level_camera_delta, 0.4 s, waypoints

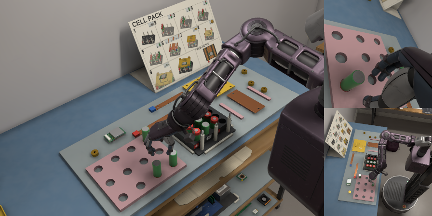R -37 743 679, 0 100 1, -99 0 13, 33, tips 12 16 104, 20 63 105, 5 62 105, -9 34 56, -18 33 50. Base. Camera 1708, -3 65 76, 100 4 0

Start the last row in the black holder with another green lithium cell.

R486528479500486500501t500500500m500500500r500500500l500500500 B500500500
